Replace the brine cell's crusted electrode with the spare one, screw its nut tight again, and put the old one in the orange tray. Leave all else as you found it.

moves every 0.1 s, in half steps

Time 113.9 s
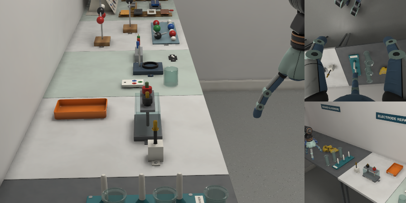C524 R577607476501600500441500419142t500418647i571541647m429541647e663548483

hold
B502499500
B507496500
B515492500
B523488500
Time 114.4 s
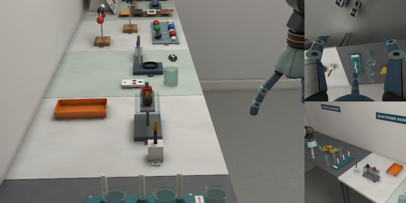C524 R575607480500600500441501419142t500418647i571541647m429541647e661548487

B530485500
B537482500
B542479500
B547475501
B552473501
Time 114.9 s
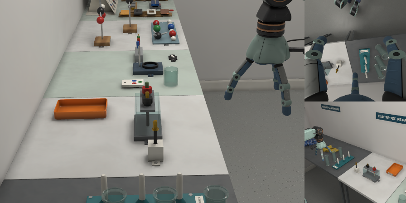C524 R564607499501600500441501419142t500418647i571541647m429541647e651548507

B557471500
B559470500
B561469500
B561469501
B560469501
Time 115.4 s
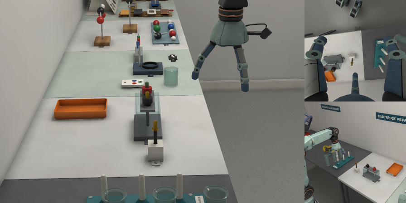C524 R546607536501600500441500419142t500418647i571541647m429541647e634548540

B559469500
B558470500
B557471500
B553473500
B549475501
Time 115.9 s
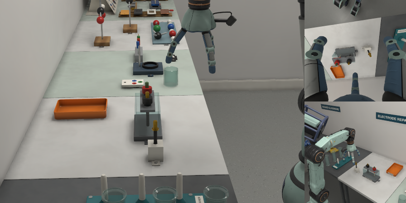C524 R530607567501600500441500419142t500418647i571541647m429541647e618548572

B543478501
B538481500
B532484500
B524488500
B517491500
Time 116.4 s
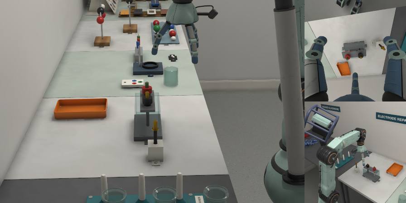C524 R521607585501600500441500419142t500418647i571541647m429541647e608548592

B509495500
hold
hold
hold
hold
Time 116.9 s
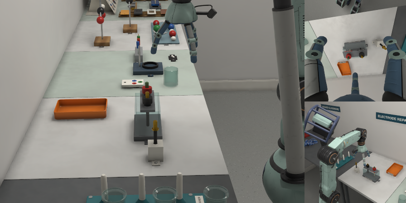C524 R521607586501600500441500419142t500418647i571541647m429541647e607548594

hold
hold
R496502502500516500500t500503500i497498500m503498500
R491502505500534500500t500512500i490494500m510494500
R485504506500562500500i490494500m510494500
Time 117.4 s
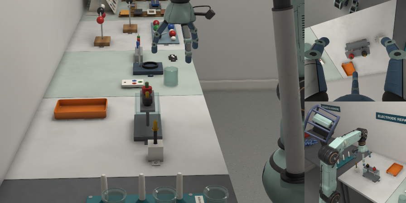C524 R519607587501600500427501431131t500426647i564537647m436537647e606548594

R480508509500588500500t500510499i491495499m509495499
R474510511500604500500t500506500i491495500m509495500
R473510512500612500500t500505500i490495500m510495500
R473510512500616500500t500505500i490494500m510494500
R474508511501614502500t500507500i490494500m510494500
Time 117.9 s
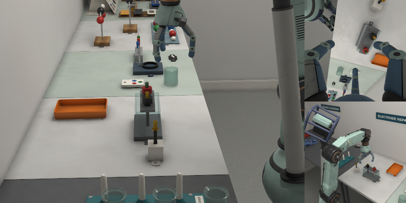C524 R512610590501600500404501526101t500437647i549528647m451528647e599549593

R474510511501612502500t500508500i490494500m510494500
R475510513500612500500t500508500i490494500m510494500
R474510514498614501500t500508500i490494500m510494500
R473508512501614502500t500509500i490494500m510494500
R474510511500612500500t500509500i489494500m511494500
